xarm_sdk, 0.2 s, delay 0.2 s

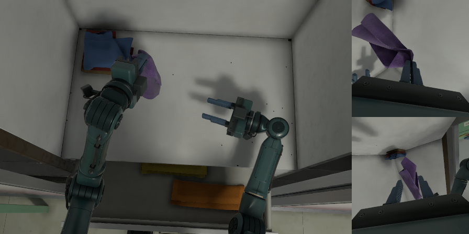R 544 -82 930, 29 95 -13, -95 30 2, 42. L 595 107 1145, 83 -27 -49, 51 0 86, 4. Base. Camera 237 15 1916, 27 0 -96, 5 -100 1
right.set_servo_cartesian([544.4, -81.9, 930.5, 172.8, 82.2, -114.4])
right.set_gripper_position(321)
left.set_servo_cartesian([594.5, 106.8, 1145.3, 119.6, 7.6, 76.4])
left.set_gripper_position(31)
base.move(0.0, 0.0, 0.0)

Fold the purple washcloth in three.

right.set_servo_cartesian([544.3, -81.8, 930.5, 173.1, 82.2, -114.1])
left.set_servo_cartesian([594.4, 106.7, 1145.3, 119.5, 7.6, 76.3])
left.set_gripper_position(19)
base.move(-0.2, 0.0, 0.0)
